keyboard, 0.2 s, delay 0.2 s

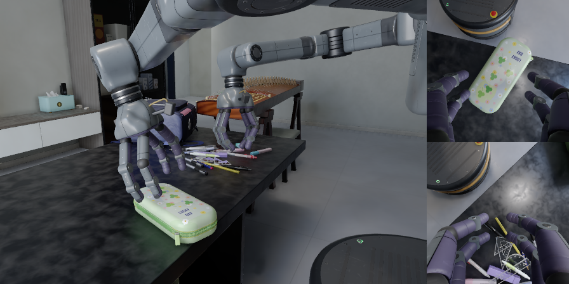R 75 261 936, 6 98 -20, -94 -1 -33, 34, tips 22 -27 176, 22 27 176, -22 26 176, -22 -27 176. L -114 256 640, 34 94 -4, -28 6 -96, 117, tips 22 68 176, 22 -68 176, -22 -69 176, -22 68 176. Camera 356, 0 26 97, 100 0 0

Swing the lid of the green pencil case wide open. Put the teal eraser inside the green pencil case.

R> d7 f3 w47 k1 q2 L> d3 f2 s1 k1 e4 j1
